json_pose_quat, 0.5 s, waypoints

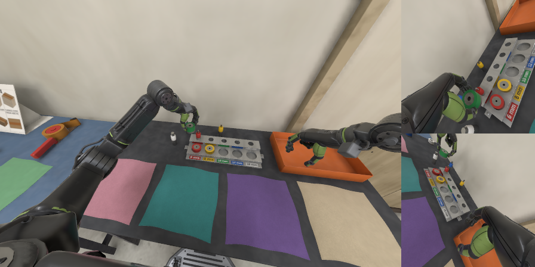R 441 -286 1018, 0 0 -100, 84 55 0, 52, tips 15 13 125, 24 80 126, 6 81 126, -10 40 66, -21 39 59. L 561 132 1002, 0 0 -100, -87 50 0, 40, tips 15 -21 124, 24 -75 125, 7 -75 125, -10 -42 56, -22 -42 51. Base. Head 9 43. Camera 105 11 1398, 72 11 -69, 15 -99 0
{"right": {"position": [0.441, -0.286, 1.018], "rotation": [0.003, 0.476, 0.879, -0.001], "gripper": 0.052, "thumb": [0.015, 0.013, 0.125], "index": [0.024, 0.080, 0.126], "middle": [0.006, 0.081, 0.126], "ring": [-0.010, 0.040, 0.066], "little": [-0.021, 0.039, 0.059]}, "left": {"position": [0.561, 0.132, 1.002], "rotation": [0.003, 0.501, -0.865, 0.000], "gripper": 0.040, "thumb": [0.015, -0.021, 0.124], "index": [0.024, -0.075, 0.125], "middle": [0.007, -0.075, 0.125], "ring": [-0.010, -0.042, 0.056], "little": [-0.022, -0.042, 0.051]}, "base": [0.000, 0.000, 0.000], "head": [0.150, 0.758]}

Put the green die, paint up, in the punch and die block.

{"right": {"middle": [0.006, 0.080, 0.126], "ring": [-0.010, 0.041, 0.065], "little": [-0.022, 0.039, 0.059]}, "left": {"position": [0.533, 0.038, 0.985], "rotation": [0.002, 0.381, -0.925, 0.001], "gripper": 0.025, "thumb": [0.017, -0.046, 0.118], "index": [0.023, -0.064, 0.123], "middle": [0.006, -0.062, 0.121], "little": [-0.021, -0.041, 0.052]}}
